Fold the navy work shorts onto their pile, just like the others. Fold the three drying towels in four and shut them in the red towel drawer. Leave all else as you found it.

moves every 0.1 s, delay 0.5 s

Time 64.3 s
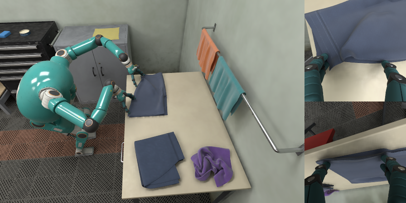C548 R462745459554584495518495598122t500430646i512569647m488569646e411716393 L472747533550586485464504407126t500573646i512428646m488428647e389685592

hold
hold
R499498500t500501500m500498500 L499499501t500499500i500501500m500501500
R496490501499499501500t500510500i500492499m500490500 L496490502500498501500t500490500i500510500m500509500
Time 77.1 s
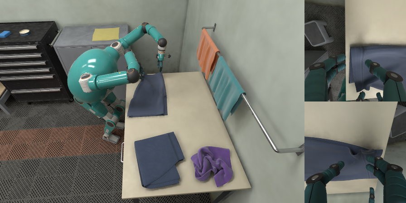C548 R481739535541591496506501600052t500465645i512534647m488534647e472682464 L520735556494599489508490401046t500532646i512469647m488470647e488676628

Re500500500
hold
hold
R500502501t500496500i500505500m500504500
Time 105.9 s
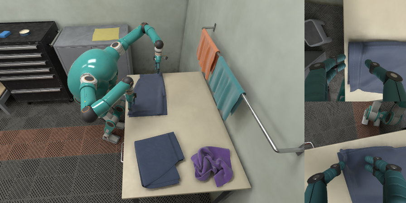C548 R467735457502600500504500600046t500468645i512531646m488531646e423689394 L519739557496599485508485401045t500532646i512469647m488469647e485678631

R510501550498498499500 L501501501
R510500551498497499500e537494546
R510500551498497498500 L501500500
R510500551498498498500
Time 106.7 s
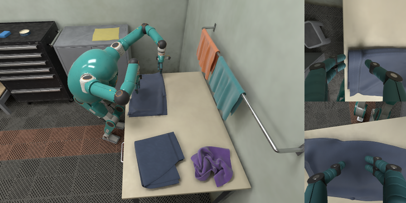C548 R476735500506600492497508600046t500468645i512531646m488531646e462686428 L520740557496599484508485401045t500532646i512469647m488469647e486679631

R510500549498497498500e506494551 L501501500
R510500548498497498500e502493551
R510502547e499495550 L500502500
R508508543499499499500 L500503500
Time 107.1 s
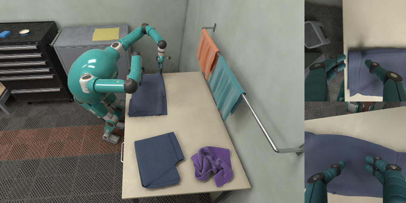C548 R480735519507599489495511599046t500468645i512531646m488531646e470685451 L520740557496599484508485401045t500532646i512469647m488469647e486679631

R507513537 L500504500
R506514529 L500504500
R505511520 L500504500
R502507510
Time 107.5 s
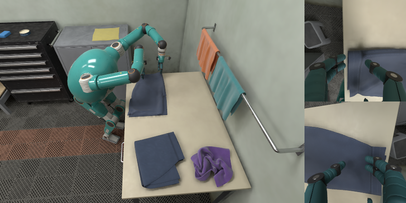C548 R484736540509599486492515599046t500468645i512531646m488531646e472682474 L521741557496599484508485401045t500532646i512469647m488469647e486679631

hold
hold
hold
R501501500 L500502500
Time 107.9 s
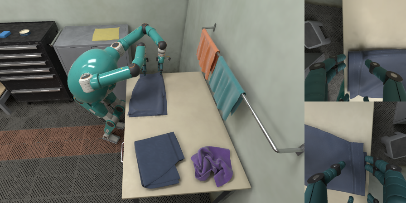C548 R487741552509598485492516598046t500468645i512531646m488531646e470686487 L521742557496599484508485402045t500532646i512469647m488469647e486679631

R500504500 L500505500
R500507499501500500500 L499507500
R500508499 L499508499
R500508499 L500509499
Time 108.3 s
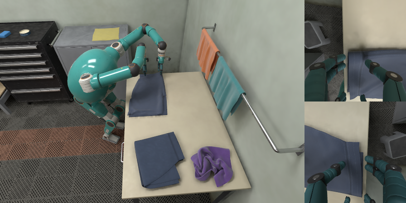C548 R487742553510598485492515598046t500468645i512531646m488531646e470686488 L521742557496599484508485402045t500532646i512469647m488469647e486679631

R499508500 L500509499
R499508500 L499508499501500500500
R500507499 L499507499
R500505499 L500506499
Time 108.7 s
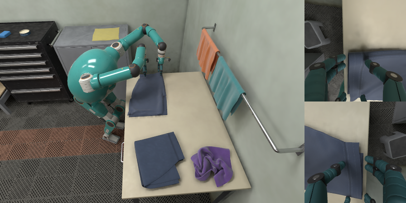C548 R487744553510599486492515599046t500468645i512531646m488531646e471688487 L520745557496599484508485402045t500532646i512469647m488469647e486680631

R500505499 L500505500
Ri500501501
hold
Ri500502502 Li500499501
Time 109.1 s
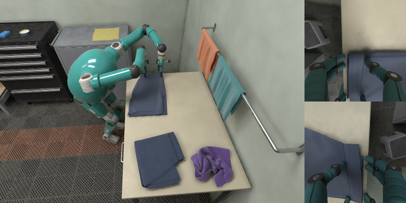C548 R486747553510599487492514599046t500468645i512531646m488531646e471689487 L520748556496599485508486401045t500532646i512469646m488469647e487681630

hold
Rt500504500i500498502m500496500 L500504499t500496500i500503501m500504500
R501504497500500500500t500505500i500497501 L500503498500500501500t500495500i500504501m500505500
R501503496i500496501m500495500 L500503496t500495500m500505500
R501503495t500505500m500496500 L501503496t500495500i500504501m500505500
R501503495498499500500t500505500i500496500m500496500 L501502496498500500500t500495500i500504501m500505500
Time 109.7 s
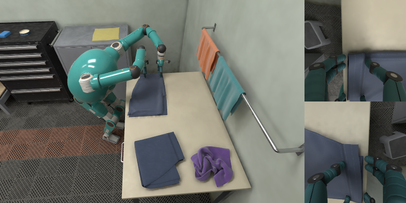C548 R486747553510599487492513599046t500468645i512530646m488531646e471690486 L520749556497599486508486401045t500532646i512470646m488469647e487681630

R501503496497499499500t500505500i500496500m500496500 L500502497497500500500t500495500i500504501m500505500
R501503496496500499500t500505500m500496500 L500503497497500500500t500495500i500504500m500505500
R500503496496500500500t500505500i500497501m500496500 L500503497497500500500t500495500i500505500m500505500
R501503495496500500500t500505500i500497501m500496500 L501502496496500501500t500495500m500505500
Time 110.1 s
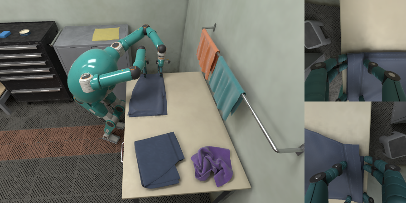C548 R486747552509599488492512599037t500473645i512527646m488526646e472690485 L520749555496599487508487401035t500526646i512474646m488475647e488681629

R501503496496500499500t500505500i500497501m500495500 L501502496496500501500t500494500i500503501m500505500
R501503496495500499500t500505500i500497501m500495500 L501502497495500500500t500494500i500503501m500505500
R501503496494500500500t500505500i500497501m500495500 L500502498495501499500t500494500i500503501m500506500
R501503496494500500500t500505500i500497501m500495500 L500502497494500500500t500494500i500504501m500506500
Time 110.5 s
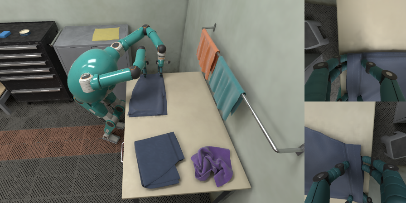C548 R486748551510598484492516598025t500480645i512523646m488521646e471690485 L520749554497598483508483402023t500520646i512479646m488481647e488681630

R500503496494500499500t500505500i500497501m500495500 L501502497494500500500t500493500i500504501m500506500
R500503496493500499500t500505500i500497501m500494500 L501502497495500500500t500493499i500504500m500506499
Rt500505500i500498501m500494500 Lt500493499i500504500m500506499
Rt500506499i500498501m500494499 Lt500497499i500505500m500507499
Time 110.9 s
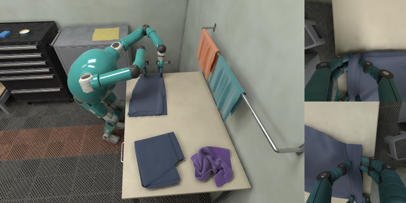C548 R487748549510597479492522597017t500485646i512519645m488518647e471689488 L520749553497597477508477403013t500515646i512483646m488485647e487682631

Rt500506499i500498501m500493499
R500502498t500507499i500497501m500493499 Li500505500m500502499
Rt500501499i500497501m500493499 Li500506500
Ri500496501m500497499 Li500506500
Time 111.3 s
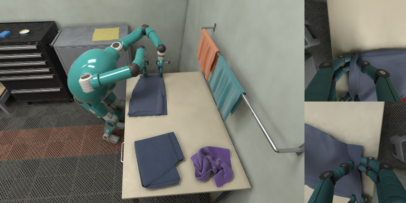C548 R487748548511595472492529595008t500489646i512514645m488513647e470688491 L520749552497596471508471405005t500511647i512488646m488489647e485682633

Ri500495500 Li500507499
Ri500495500 Lt500495498i500503499m500502499
Ri500495500 Lt500486494i500509496m500509496
Rt500502499i500495500 Lt500478489i500515492m500515493
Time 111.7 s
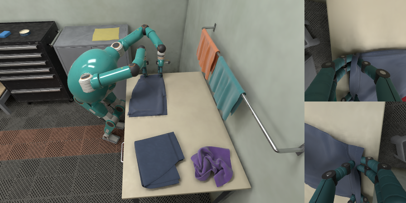C548 R487748548511595472492529595004t500491647i512512646m488511648e470688491 L520749551497596471508471405004t500512647i512491647m488490647e485682633

Ri500494500 Lt500473485i500520490m500519491
Rt500502499i500494499 Li500519490
Ri500496499 L501501500
Rt500511495i500492496m500491496
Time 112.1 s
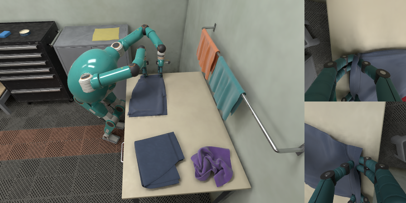C548 R487748548511595472492529595003t500489646i512508647m488510648e470688491 L520749551497596471508471405002t500511647i512493647m488491647e485682633

Rt500519491i500486493m500485493
R500497498502499500500t500525487i500481490m500481491 L501496499502500500500e502495496
R500490497504499500500 L501490497505500500500
R500483494507500500500 L501483494507500500500
R500479493509500500500e503489474 L501478493509500501500
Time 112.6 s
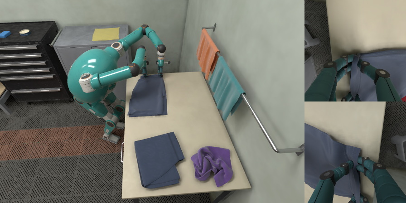C548 R487748548511595472493529595002t500488646i512506647m488509647e470688491 L520749551497595470508471405000t500510646i512493647m488493646e485682633

R500476491511500500500e503488471 L501476491511500501500
R501475490512500500500 L501476489512500501500
R501476488513500500500 L501476488513500501500
R501478487513500500500 L501477487513500501500
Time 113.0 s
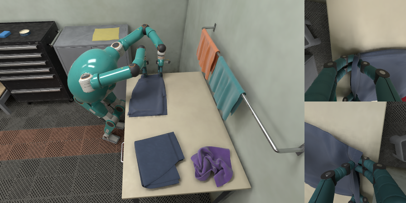C548 R487745547512596476492525596000t500492645i512505647m488506646e471687486 L520746551497597475508475403000t500509646i512493647m488493646e487680630

R501479486513500501500 L501478486513500501500
R501480486512500501500 L501479485513500501500e510484463
R501482486511500501500 L501481485512500501500
R501484486510500501500 L501484486510500501500
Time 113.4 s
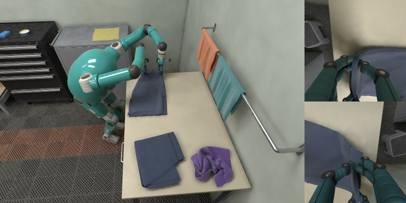C548 R487734543512599495492507599000t500492645i512505647m488506646e472683472 L521735546495600493508493401000t500509646i512493647m488493646e493675619

R501487488508500501500 L501488488508500501500
R501492491505500501500 L501492491506500501500
R500496495503500500500 L500496495
R500499499501500500500
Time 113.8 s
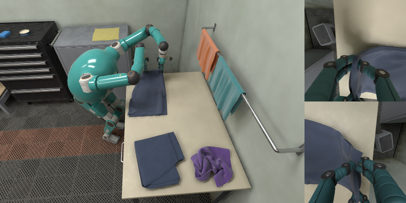C548 R488726538512599511492490599000t500492645i512505647m488506646e471683458 L521727541494599510508510401000t500509646i512493647m488493646e498669604

R500500500
hold
hold
hold
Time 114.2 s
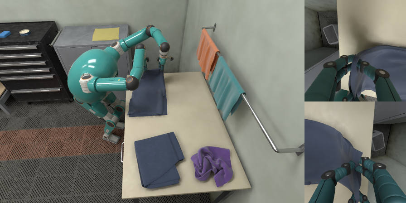C548 R488721534511597521492480598000t500493645i512506647m488506646e470685450 L522722537493598520508521403000t500509645i512493647m488493646e499667595

B501498500
B502494500
B504489500
B506485500
B508481500
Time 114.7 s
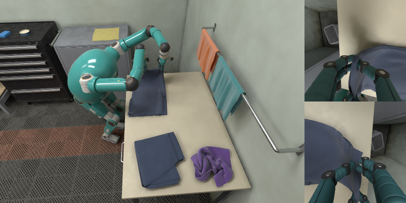C548 R488721534511597521492480598000t500493645i512506647m488506646e470685450 L521722537493598520508521403000t500509645i512493647m488493646e499667595

B510477500
B511473500
B512470500
B513467500
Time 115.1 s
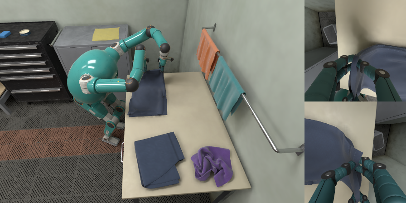C548 R488721528511597521492480598000t500493645i512506647m488506646e471685446 L522722532493598520508521403000t500509645i512493647m488493646e500667591

B514465500
B515464500
B515463500
B515462500
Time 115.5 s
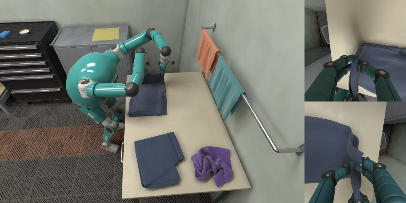C548 R490721515511597521492480598000t500493645i512506647m488506646e472685434 L523722519493598520508521403000t500509645i512493647m488493646e501667579

L500499500 B515462500
B515463499
B515464499
B514465500
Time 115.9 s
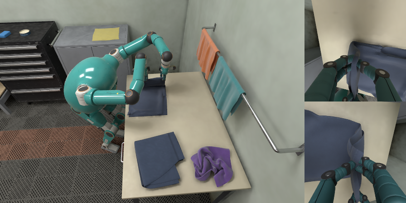C548 R491721501511597521492480598000t500493645i512506647m488506646e473685417 L524722504493598520508521403000t500509645i512493647m488493646e502667562

B513467500
B512470500
B511474500
B510478500
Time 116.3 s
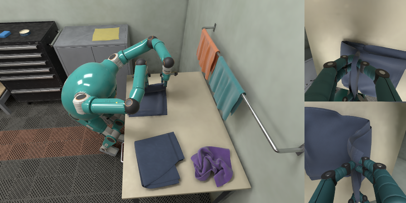C548 R492721483511597521492480598000t500493645i512506647m488506646e474685400 L526722486493598520508521403000t500509645i512493647m488493646e504667545

B508481500
B506485500
B504490500
B502494500
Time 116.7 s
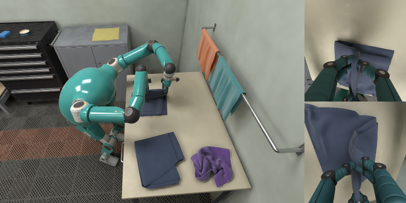C548 R494721469511597521492479598000t500493645i512506647m488506646e476685386 L527722472493598520508521403000t500509645i512493647m488493646e505667531

hold
hold
hold
hold
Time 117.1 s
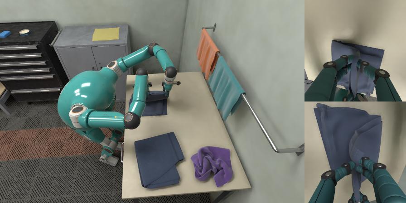C548 R494721461511597521492479598000t500493645i512506647m488506646e476685379 L528722465493598520508521403000t500509645i512493647m488493646e506667523

hold
R500503496503500500500 L500503496503500500500
R500506492505500500500 L501506492505500500500
R501509487508500501500 L501510487508500501500
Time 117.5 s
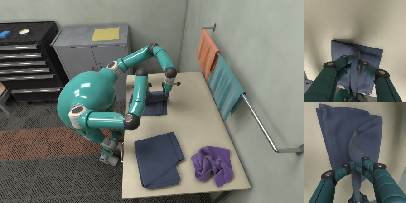C548 R494721462511597521492480598000t500493645i512506647m488506646e476685378 L528722465493598520508521403000t500509645i512493647m488493646e506667523

R501511485510500501500 L502512485510500501500
R501513484511500501500m500484492 L502513484511500501500e502499462
R501513484511500502500 L501513483511500501500e499497460
R501513484511500502500 L501513484511500500500e497498460
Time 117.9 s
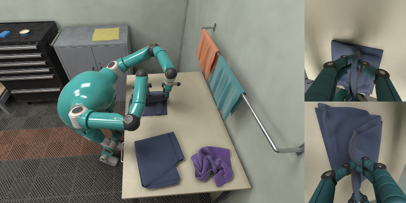C548 R494722460511596525492476597000t500493645i512506647m488506646e476687375 L528723463493597524508524403000t500509645i512493647m488493646e506667519

R501514485511500501500 L501514485510500500500e496500461
R501514485511500501500 L501515485510500501500e494502461
R501515485510500501500 L501515484510500501500e493505459
R501515485510500501500 L501515485510500500500e494511462
